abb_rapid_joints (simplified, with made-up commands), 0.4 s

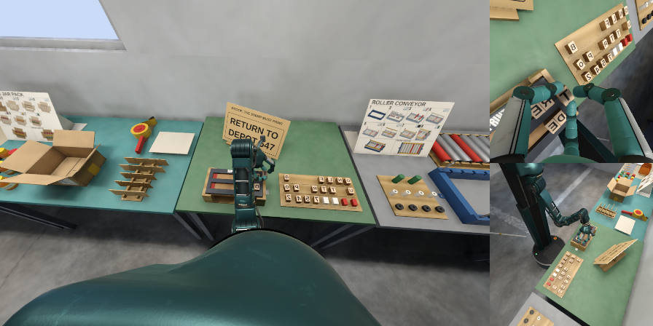R joints -19 22 117 -13 -105 140, 499 36 960, 11 -54 -84, -76 -59 27, 23, tips 0 -24 152, 10 6 147, -21 12 152. Torso joints 668. Base. Camera 101 20 1554, 57 16 -81, 27 -96 0
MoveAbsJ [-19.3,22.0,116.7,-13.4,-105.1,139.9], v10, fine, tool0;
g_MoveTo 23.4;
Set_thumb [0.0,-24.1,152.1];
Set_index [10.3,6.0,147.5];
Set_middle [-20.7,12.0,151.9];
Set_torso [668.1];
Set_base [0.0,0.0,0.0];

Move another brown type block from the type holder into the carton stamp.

MoveAbsJ [-31.1,23.9,111.3,-19.6,-104.2,149.1], v300, fine, tool0;
g_MoveTo 8.9;
Set_thumb [0.0,-15.8,149.1];
Set_index [10.3,5.8,147.5];
Set_middle [-11.1,6.2,148.1];
